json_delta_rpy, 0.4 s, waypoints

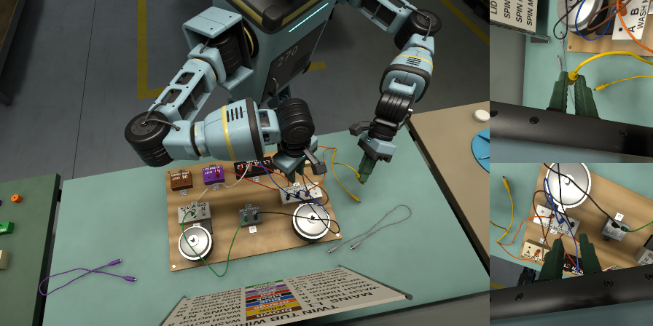R 380 -337 235, 15 0 -99, 1 -100 0, 23. L 502 -175 164, 24 -59 -77, -61 53 -60, 11. Base. Camera 546 -642 916, -37 30 -88, 70 71 -5

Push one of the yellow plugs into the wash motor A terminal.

{"right": {"position": {"x": -0.1, "y": -0.1, "z": -0.2}}, "left": {"position": {"x": -60.1, "y": -27.0, "z": -10.9}, "rotation": {"roll": -8.0, "pitch": 28.2, "yaw": 13.6}, "grip": 0.00}}
